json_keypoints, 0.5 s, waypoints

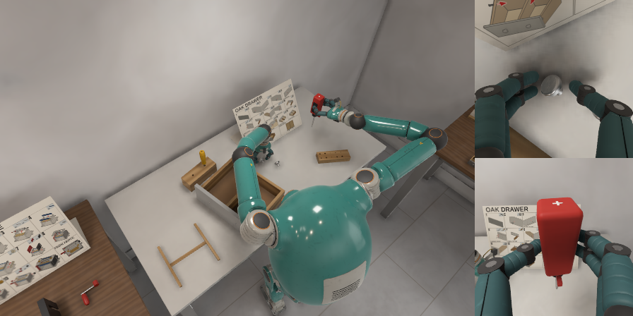R 550 -328 335, 92 26 -29, 28 -96 3, 34, tips 0 -21 142, 12 30 148, -12 30 148. L 563 -42 22, 0 0 -100, -19 -98 0, 41, tips 0 29 145, 12 -28 146, -12 -30 147. Base. Camera -339 458 1403, 56 -22 -80, -38 -92 -2
{"right": {"points": [438.9, -358.9, 369.6, 542.2, -301.8, 334.5, 557.2, -354.0, 335.9], "thumb": [0.0, -21.3, 141.7], "index": [11.5, 30.1, 147.8], "middle": [-11.5, 30.2, 147.7]}, "left": {"points": [563.5, -42.1, 141.8, 557.5, -71.6, 21.6, 569.1, -11.5, 21.9], "thumb": [0.0, 29.5, 145.0], "index": [11.5, -27.8, 146.1], "middle": [-11.5, -29.7, 146.6]}, "base": [0.0, 0.0, 0.000]}

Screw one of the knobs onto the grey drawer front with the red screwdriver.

{"right": {"points": [438.6, -358.7, 370.2, 543.9, -308.7, 335.4, 554.8, -346.9, 336.4], "thumb": [0.0, 17.8, 116.7], "index": [11.5, -9.9, 130.8], "middle": [-11.5, -9.8, 131.7]}, "left": {"points": [566.7, -39.1, 143.0, 567.2, -65.2, 22.8, 565.7, -11.9, 23.1], "thumb": [0.0, 26.3, 144.5], "index": [11.5, -25.6, 145.6], "middle": [-11.5, -26.3, 146.0]}, "base": [-0.2, 0.1, 0.000]}
